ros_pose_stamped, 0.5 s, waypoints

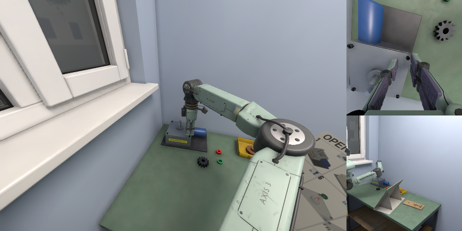R 776 101 121, 0 0 -100, -95 -31 0, 26. Base. Camera 242 27 537, 82 26 -51, 30 -95 0
pose: {position: {x: 0.7758, y: 0.1013, z: 0.1214}, orientation: {x: 0.810, y: -0.587, z: 0.000, w: 0.002}}
gripper: {position: 0.0262}
base: {forward: 0.0000, left: 0.0000, turn_left: 0.000}

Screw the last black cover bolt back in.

pose: {position: {x: 0.8047, y: 0.1030, z: 0.1322}, orientation: {x: 0.996, y: -0.092, z: 0.007, w: 0.002}}
base: {forward: -0.0001, left: 0.0000, turn_left: 0.000}
